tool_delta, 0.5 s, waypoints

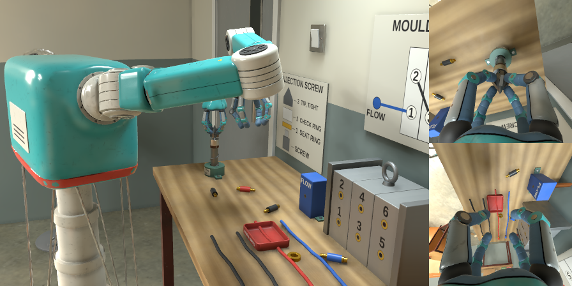R 100 251 1098, 15 96 -25, 84 -25 -47, 50, tips 0 -32 123, 32 0 123, 0 32 123, -32 0 123. L 2 359 1447, 1 100 0, -63 1 78, 22, tips 0 18 120, 18 0 121, 0 -17 121, -17 0 121. Base. Camera 520, 0 27 96, 100 0 0

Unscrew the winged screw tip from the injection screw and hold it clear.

R500501500500500500499t500499500i500500500m500500500r500500500 L500500500500500500516t500508503i508500501m500492501r492500503 B500500500
